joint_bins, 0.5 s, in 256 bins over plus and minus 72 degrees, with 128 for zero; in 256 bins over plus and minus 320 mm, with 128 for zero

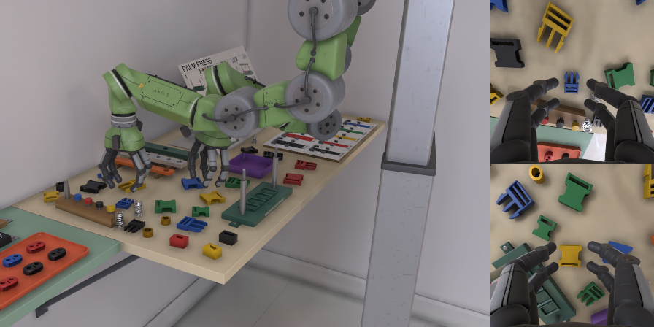R joints -39 17 -27 131 59 -145 139, 367 44 66, 11 11 -99, 76 -65 1, 47, tips 18 -31 147, 18 31 147, -18 31 147, -18 -31 147. L joints -8 0 56 45 44 -125 52, 545 134 63, 0 0 -100, -100 1 0, 42, tips 18 29 147, 18 -29 147, -18 -29 147, -18 28 147. Torso joints 738. Base. Camera -89 1347 657, 24 -90 -37, -96 -28 4

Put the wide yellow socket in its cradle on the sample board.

126 127 128 129 126 130 132 95 128 128 128 128 128 128 128 128 128 128 128 128 128 128 128 128 128 128 128 85 128 128 128 128 128 128 128 128 128 128 128 128 128 128 128 128
